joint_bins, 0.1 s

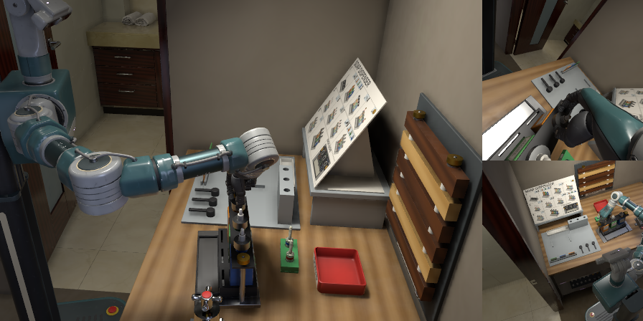R joints 94 62 -88 72 127 -90 -82, 536 -317 151, 1 0 -100, -7 100 0, 26, tips 16 30 123, 23 70 125, 6 74 125, -10 40 64, -21 39 58. Torso joints 657. Base. Camera 358 -1204 750, 18 86 -47, 98 -19 2

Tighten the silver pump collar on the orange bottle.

128 132 129 134 127 136 140 30 128 128 128 128 128 128 128 127 128 128 128 127 128 128 127 128 128 128 128
